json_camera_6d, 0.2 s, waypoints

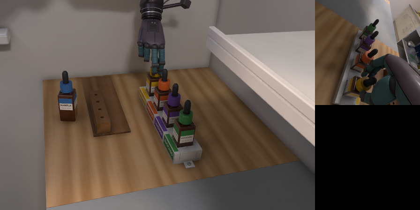R -5 -112 956, -6 85 53, 8 53 -84, 29, tips 12 25 124, 26 66 125, 7 71 126, -10 43 56, -22 41 51. Base. Camera 534, 7 -84 -53
{"arm": {"position": [-0.005, -0.112, 0.956], "rotation": [0.995, 0.007, 0.102, 0.082, 0.534, -0.842], "gripper": 0.029, "thumb": [0.012, 0.025, 0.124], "index": [0.026, 0.066, 0.125], "middle": [0.007, 0.071, 0.126], "ring": [-0.010, 0.043, 0.056], "little": [-0.022, 0.041, 0.051]}, "base": [0.000, 0.000, 0.000]}

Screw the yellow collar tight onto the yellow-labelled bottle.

{"arm": {"position": [-0.007, -0.113, 0.957], "rotation": [0.994, 0.009, 0.105, 0.084, 0.534, -0.841], "gripper": 0.046, "thumb": [0.014, 0.016, 0.124], "index": [0.025, 0.078, 0.124], "middle": [0.006, 0.078, 0.125], "ring": [-0.010, 0.042, 0.061], "little": [-0.021, 0.039, 0.056]}, "base": [0.000, 0.000, 0.000]}
